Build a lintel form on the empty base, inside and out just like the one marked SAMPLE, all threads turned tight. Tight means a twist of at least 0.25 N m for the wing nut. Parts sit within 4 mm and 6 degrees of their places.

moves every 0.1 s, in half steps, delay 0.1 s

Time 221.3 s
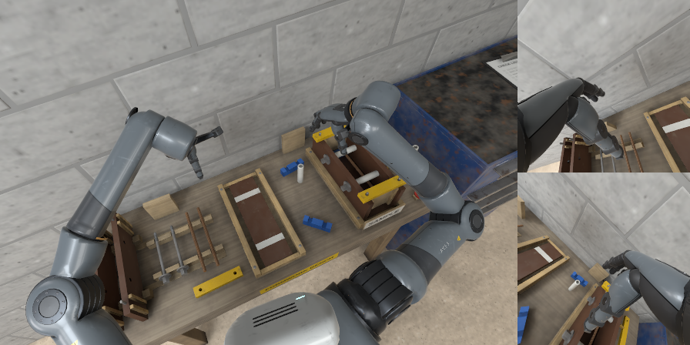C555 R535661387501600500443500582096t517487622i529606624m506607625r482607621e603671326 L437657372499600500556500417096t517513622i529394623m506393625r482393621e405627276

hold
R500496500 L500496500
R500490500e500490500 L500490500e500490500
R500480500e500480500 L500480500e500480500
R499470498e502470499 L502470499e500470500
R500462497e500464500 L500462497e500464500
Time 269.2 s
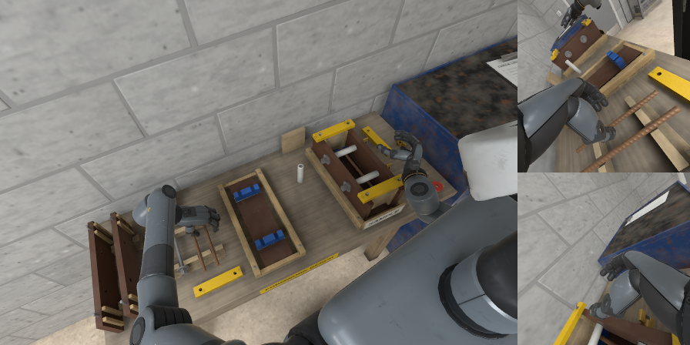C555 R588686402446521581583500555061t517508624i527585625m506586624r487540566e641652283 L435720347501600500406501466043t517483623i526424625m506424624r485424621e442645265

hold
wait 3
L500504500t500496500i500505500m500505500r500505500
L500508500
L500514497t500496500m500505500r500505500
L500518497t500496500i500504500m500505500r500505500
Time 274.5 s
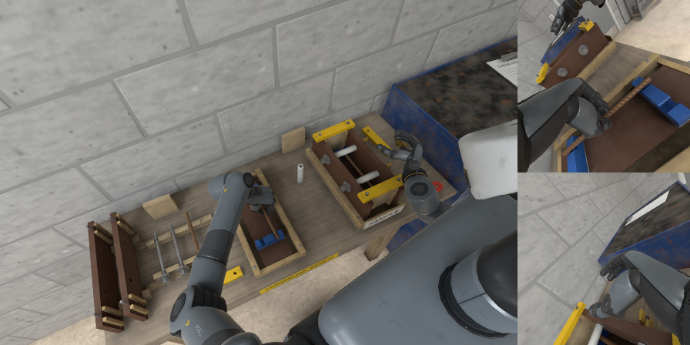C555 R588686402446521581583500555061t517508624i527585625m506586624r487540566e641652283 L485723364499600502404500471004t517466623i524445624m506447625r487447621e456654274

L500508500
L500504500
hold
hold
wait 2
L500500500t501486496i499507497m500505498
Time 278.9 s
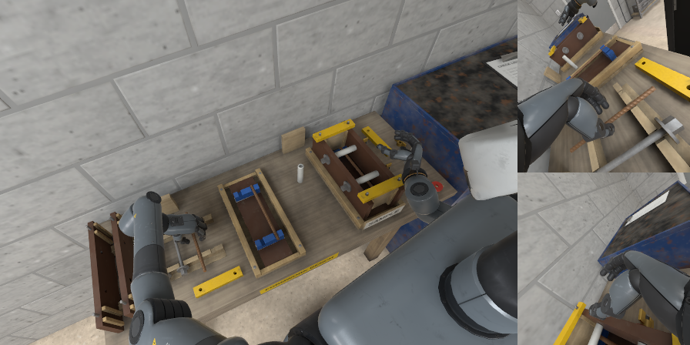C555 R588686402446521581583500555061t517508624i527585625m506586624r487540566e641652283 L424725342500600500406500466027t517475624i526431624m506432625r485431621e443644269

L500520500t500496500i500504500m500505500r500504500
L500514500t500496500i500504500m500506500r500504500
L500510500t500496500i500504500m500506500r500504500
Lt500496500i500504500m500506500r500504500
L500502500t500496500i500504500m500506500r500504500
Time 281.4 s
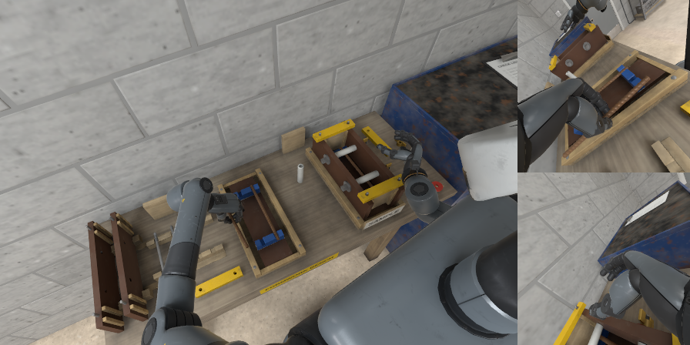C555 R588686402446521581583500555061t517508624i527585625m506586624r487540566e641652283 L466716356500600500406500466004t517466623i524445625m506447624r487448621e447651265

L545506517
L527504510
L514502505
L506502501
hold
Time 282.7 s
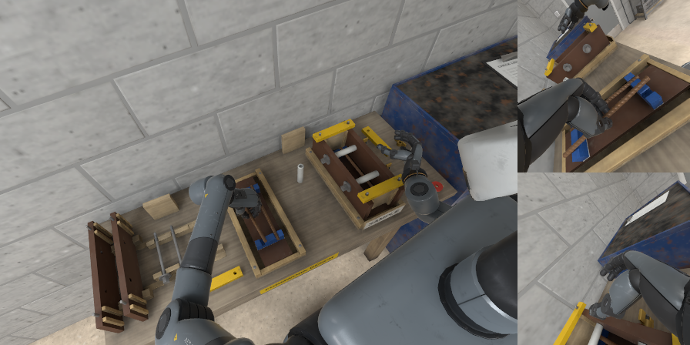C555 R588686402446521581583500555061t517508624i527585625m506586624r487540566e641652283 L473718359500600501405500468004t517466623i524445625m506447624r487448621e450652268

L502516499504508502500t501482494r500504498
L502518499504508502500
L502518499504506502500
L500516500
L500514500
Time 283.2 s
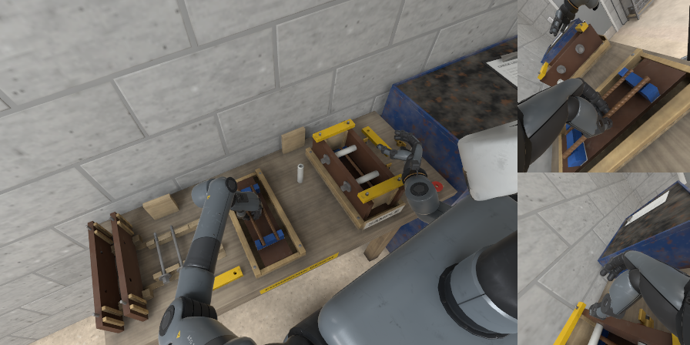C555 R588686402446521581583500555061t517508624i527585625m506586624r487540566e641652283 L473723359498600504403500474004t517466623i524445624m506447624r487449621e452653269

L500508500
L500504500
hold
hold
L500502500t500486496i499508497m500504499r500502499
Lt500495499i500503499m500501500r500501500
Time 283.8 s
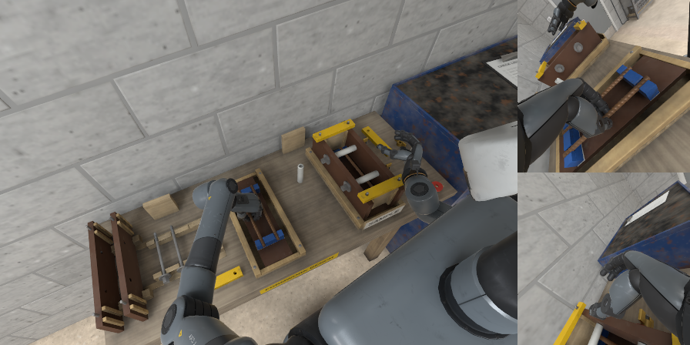C555 R588686402446521581583500555061t517508624i527585625m506586624r487540566e641652283 L473725359498600504404499474004t517466623i524446624m506447624r487449621e452653269

Lt500501500i500499500m500499500r500499500
Lt500501500m500498500
Lt500502500i500498500m500498500r500498500
Lt500502500i500497500m500497500r500497500
L499492498t500505500i501492500m500493500r499492500
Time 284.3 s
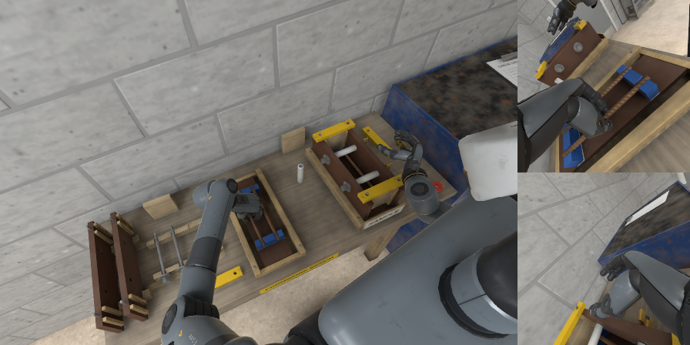C555 R588686402446521581583500555061t517508624i527585625m506586624r487540566e641652283 L473725359498600504404499474009t517469624i524443625m506444625r487447621e452653269

L499484498t500510500i501488500m500486500r499489500
L500476500500496500500t500514500i502484500m500482500r499485500
L497468500497492500500t500517500i502482500m500481500r499483501
L492462499496484498500t500514500i501485500m500484500r498482500
L487462499494472499500t500507500r499487500e481492477
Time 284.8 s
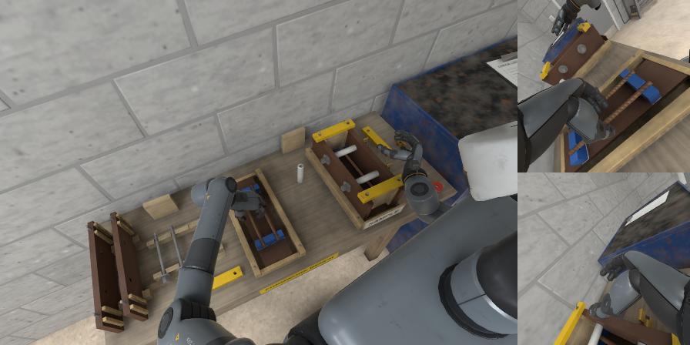C555 R588686402446521581583500555061t517508624i527585625m506586624r487540566e641652283 L473719359498600503405499469046t517485624i526423625m506423625r485428621e450653266

L478466497492462499500r499491500
L466468495490456497500
L456468495490454497500r500498500
L449468495488452497500
L444470491486452495500
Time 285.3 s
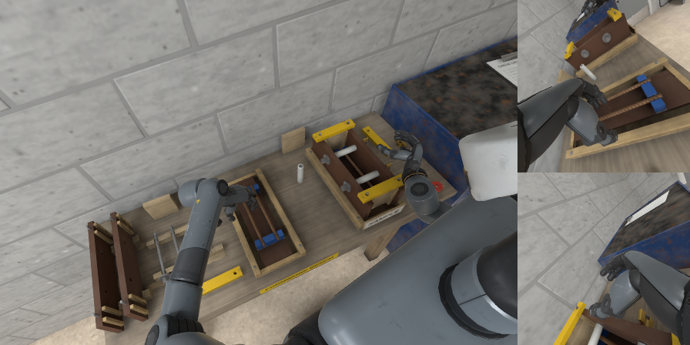C555 R588686402446521581583500555061t517508624i527585625m506586624r487540566e641652283 L464709358501600494424497435057t517490624i527417625m506416625r484416621e445651259

L438470491489454495500
L433470490489452495500
L432470488488452494500
L429472488488454494500
L428474486488452494500
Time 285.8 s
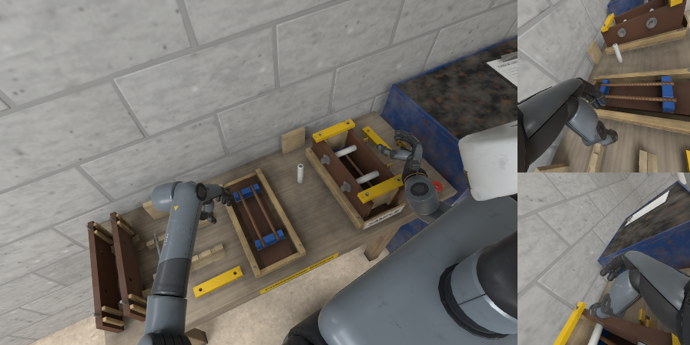C555 R588686402446521581583500555061t517508624i527585625m506586624r487540566e641652283 L444700354512598484464490407057t517490624i527417625m506416625r484416621e441649253

L427476484488452494500
L425478483488452494500
L427478482488452494500
L427480482489454495500
L426482480489454495500
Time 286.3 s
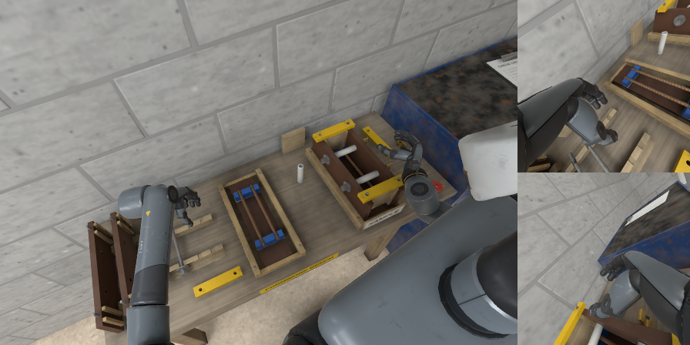C555 R588686402446521581583500555061t517508624i527585625m506586624r487540566e641652283 L424694350526595482509480402057t517490624i527417625m506416625r484416621e438646249

L430482479491452494500
L429484478491452494500
L431488477489452495500
L433488477489452498500
L437492475489452498500
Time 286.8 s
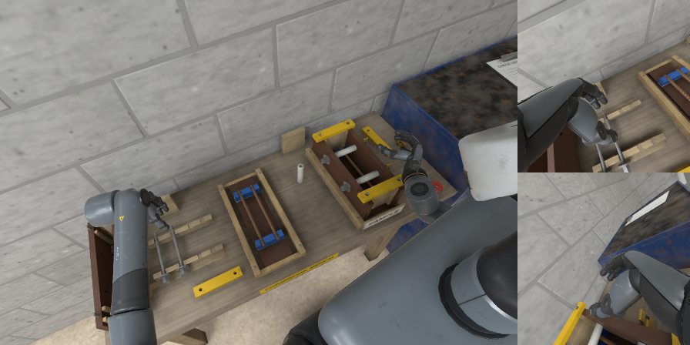C555 R588686402446521581583500555061t517508624i527585625m506586624r487540566e641652283 L405690344537592488550469419057t517490624i527417625m506416625r484416621e436643247

L437494472490452500500
L440496472491452502500
L444498471492452503500
L447500472494452505500
L450504470492452506500
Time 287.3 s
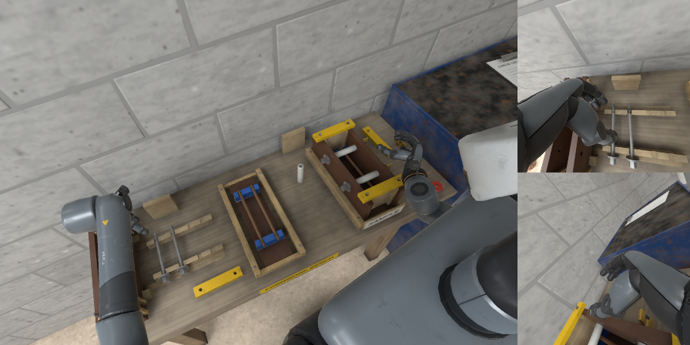C555 R588686402446521581583500555061t517508624i527585625m506586624r487540566e641652283 L390689337540592498579465449057t517490624i527417625m506416625r484416621e435642246

L455508469493452508500
L462510468494452512500
L467512469496454515500
L473516470499456518500
L479520471498456521500
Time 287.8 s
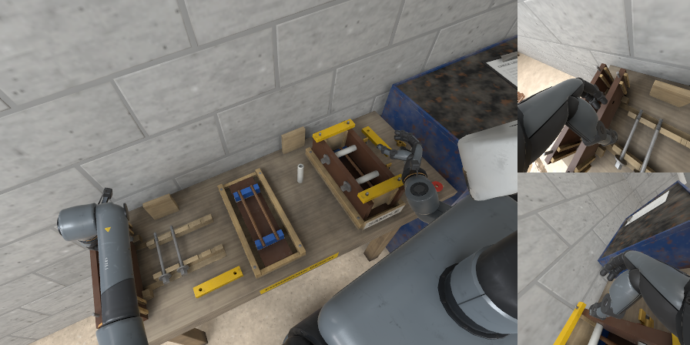C555 R588686402446521581583500555061t517508624i527585625m506586624r487540566e641652283 L378691329528595510596473492057t517490624i527417625m506416625r484416621e437644244

L485520473501458524500
L491522474503462528500
L495522476505468526500
L498518484504474522500
L500512490503482518500
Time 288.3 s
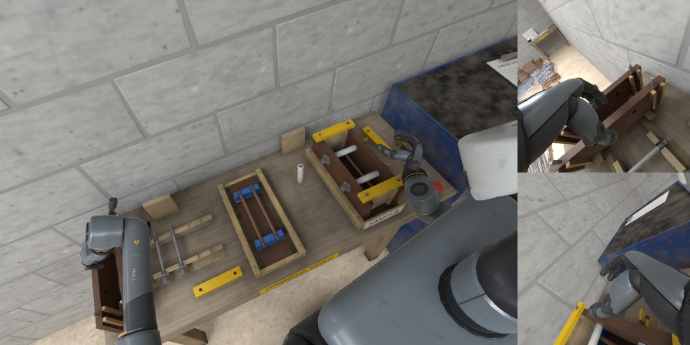C555 R588686402446521581583500555061t517508624i527585625m506586624r487540566e641652283 L374697322500598518596495526057t517490624i527417625m506416625r484416621e442650240

L502508496503490510500
L502504499501496504500
hold
hold
hold
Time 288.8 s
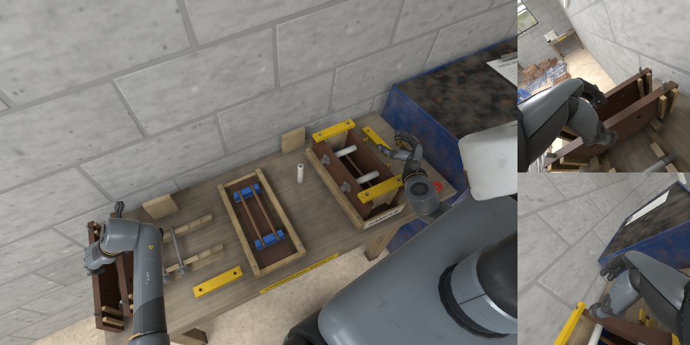C555 R588686402446521581583500555061t517508624i527585625m506586624r487540566e641652283 L374698322492598519594501533057t517490624i527417625m506416625r484416621e443651239

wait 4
L499500498500498500500
hold
hold
L500500500501500502500
hold
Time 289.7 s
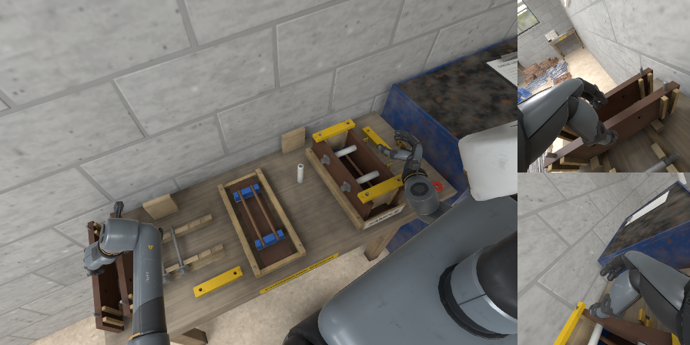C555 R588686402446521581583500555061t517508624i527585625m506586624r487540566e641652283 L374698321491598519594502534057t517490624i527417625m506416625r484416621e443651239

hold
hold
L500504500t500495500i500505500m500505500r500505500
L500510500
L501516502i500505500m500505500r500505500e498498501
L501520502t500496500i500505500m500505500r500505500
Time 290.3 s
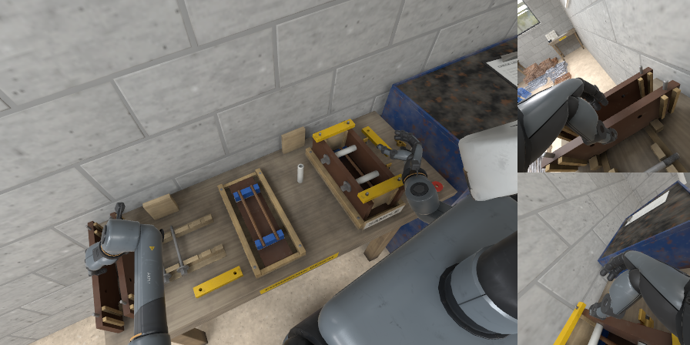C555 R588686402446521581583500555061t517508624i527585625m506586624r487540566e641652283 L374701322491598519594502534047t517485624i526422625m506421625r485421621e443651239

L500524503500500500500t500496500i500505500m500505500r500505500
L500532503i500505500m500505500r500505500
L500532503t500496500i500505500m500505500r500505500
L500532503t500496500i500505500m500505500r500505500
L500528503t500495500i500505500m500505500r500505500
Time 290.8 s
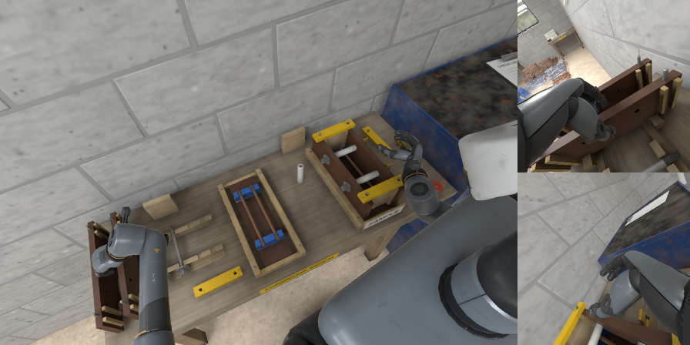C555 R588686402446521581583500555061t517508624i527585625m506586624r487540566e641652283 L374709322492598519594502534035t517480624i526429625m506429625r485428621e444653242

L498524501t500495500i500505500m500505500r500505500
L498518501t500495500i500505500m500505500r500505500
L500514500t500495500i500505500m500505500r500505500
Lt500495500i500505500m500505500r500505500
Lt500495500i500505500m500505500r500505500
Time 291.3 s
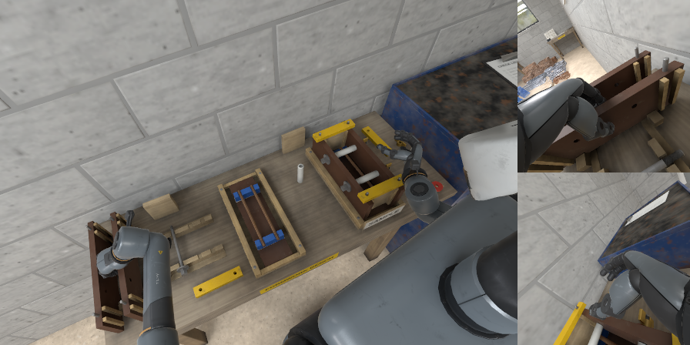C555 R588686402446521581583500555061t517508624i527585625m506586624r487540566e641652283 L374713323491598519594502534020t517473624i525437625m506436625r486436621e445654243

L500500500t500494500i500505500m500505500r500505500
Lt500494500i500501500m500505500r500505500
Lt500499500m500506500r500505500
Lt501483495i499510497m500504498r500505500
Lt504468486i498519492m500508495r500505498
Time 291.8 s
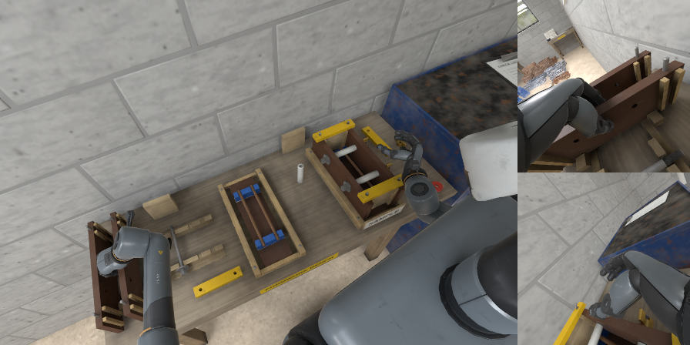C555 R588686402446521581583500555061t517508624i527585625m506586624r487540566e641652283 L374713323491598519594502534014t517471624i525440625m506441626r486442622e445654243

Lt506456477i498524489m500512493r501507497
Lr501508497
Li498524489m500513494r501507497
hold
Lr501508497
hold
L500496500
L500492500
L500480500
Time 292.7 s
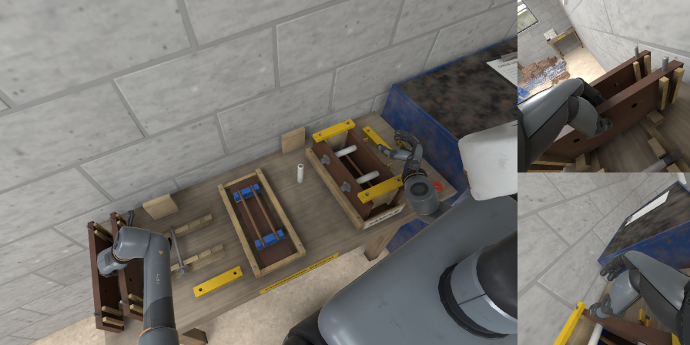C555 R588686402446521581583500555061t517508624i527585625m506586624r487540566e641652283 L374713322492598519594502533011t517468624i525440625m506441625r486442622e445654243

L503466500
L512454496500500503500
L524446492501502504500e495494469
L545446490503504508500e501498457
L563454488504504512500e512506452
